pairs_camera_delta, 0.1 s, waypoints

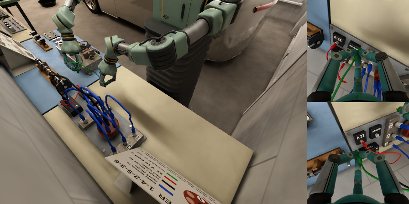R -438 -192 821, 1 87 49, 6 49 -87, 7, tips 0 -11 145, 10 6 146, -10 7 146. L -277 -108 810, -41 63 66, 89 10 46, 7, tips 0 11 145, 10 -5 146, -11 -6 146. Base. Camera 1535, 2 -60 -80

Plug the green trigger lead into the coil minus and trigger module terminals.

R: position x=-54 y=+51 z=-30 rotation rx=+1.0 ry=-1.4 rz=-0.7 grip=-1 thumb thumb_x=+0 thumb_y=+17 thumb_z=-10 index index_x=-24 index_y=-10 index_z=-16 middle middle_x=+24 middle_y=-11 middle_z=-16 | L: position x=-26 y=-16 z=+6 rotation rx=+0.6 ry=-5.0 rz=-1.7 grip=-1 thumb thumb_x=+0 thumb_y=-17 thumb_z=-10 index index_x=-23 index_y=+11 index_z=-16 middle middle_x=+23 middle_y=+12 middle_z=-16 | base forward=+0 left=+0 turn_left=+0.0
